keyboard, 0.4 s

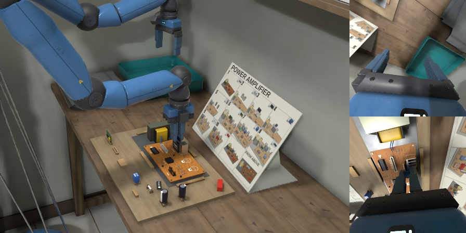R 42 787 1251, 0 100 0, 89 0 45, 14. L -2 594 1589, 0 100 0, -68 0 73, 94. Base. Camera 870, 2 49 87, 100 -4 0

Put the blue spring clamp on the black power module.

R> f6 x14
